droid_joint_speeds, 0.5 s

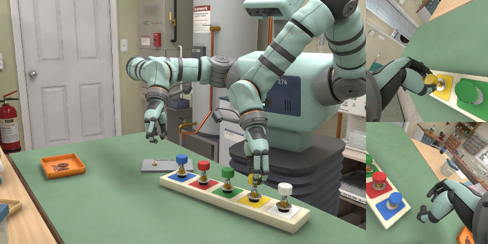R joints 86 64 -66 113 89 -72 80, 535 -106 979, -5 17 -98, 96 29 0, 15, tips 14 20 91, 14 59 92, 5 37 62. L joints 142 38 -138 113 114 -72 160, 498 170 944, -1 1 -100, -59 -81 -1, 22, tips 13 -22 104, 21 -56 105, 6 -56 105. Torso joints 204. Base. Camera 1191 576 1263, -72 -65 -23, -67 74 0

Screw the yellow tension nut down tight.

[0.00, 0.00, 0.00, 0.00, 0.00, 0.00, 0.00, 0.81, 0.000, 0.000, 0.000, 0.000, 0.000, 0.000, 0.000, 0.000, 0.000, -0.56, 1.01, 0.57, 0.38, -1.31, 0.54, -1.82, 0.92, 0.001, -0.007, -0.004, -0.002, 0.006, -0.002, -0.002, 0.005, -0.002, 0.000, 0.000, 0.000, 0.000]
